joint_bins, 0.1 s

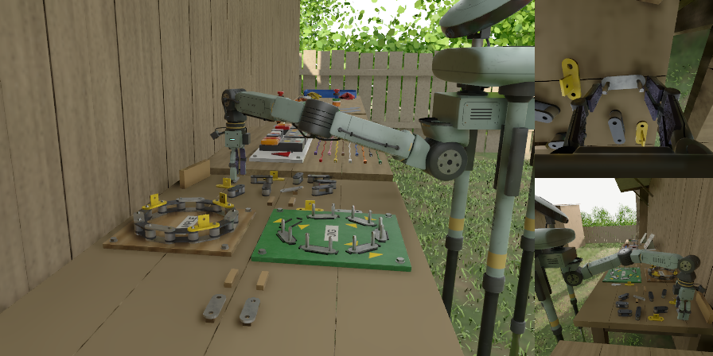R joints -7 109 98 60 70 93 -41, 815 -259 28, 0 0 -100, -20 -98 0, 69. Torso joints 576. Base. Camera 705 1310 412, 0 -97 -25, -100 0 0

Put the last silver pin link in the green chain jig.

128 128 128 128 128 128 128 105 128 128 128 128
